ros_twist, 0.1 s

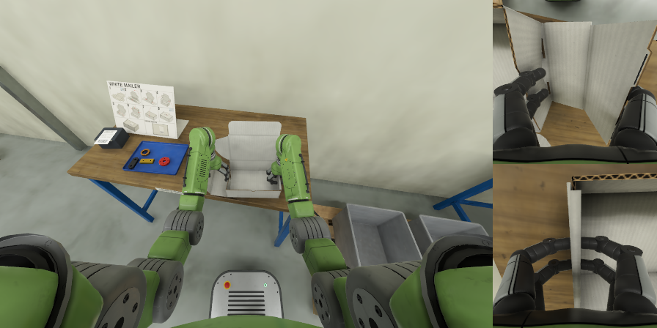R 542 -156 35, 0 0 -100, 3 100 0, 4, tips 18 -9 129, 18 12 129, -18 12 130, -18 -9 130. L 557 149 54, 0 -5 -100, 2 100 -5, 88, tips 19 52 147, 18 -51 147, -18 -51 147, -18 52 146. Base. Head 0 52. Camera 109 0 726, 61 0 -79, 0 -100 0

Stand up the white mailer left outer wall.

right_twist: {linear: {x: 0.000, y: -0.003, z: -0.001}, angular: {x: 0.00, y: 0.00, z: 0.00}}
right_gripper: {position: 0.000}
right_thumb: {thumb_x: 0.000, thumb_y: 0.000, thumb_z: 0.000}
right_index: {index_x: 0.000, index_y: 0.000, index_z: 0.000}
right_middle: {middle_x: 0.000, middle_y: 0.000, middle_z: 0.000}
right_ring: {ring_x: 0.000, ring_y: 0.000, ring_z: 0.000}
left_twist: {linear: {x: -0.001, y: -0.006, z: 0.005}, angular: {x: 0.03, y: 0.00, z: 0.00}}
left_gripper: {position: 0.086}
left_thumb: {thumb_x: 0.000, thumb_y: 0.000, thumb_z: 0.000}
left_index: {index_x: 0.000, index_y: 0.000, index_z: 0.000}
left_middle: {middle_x: 0.000, middle_y: 0.000, middle_z: 0.000}
left_ring: {ring_x: 0.000, ring_y: 0.000, ring_z: 0.000}
cmd_vel: {linear: {x: 0.000, y: 0.000}, angular: {z: 0.00}}
head: {pan: 0.00, tilt: 0.00}
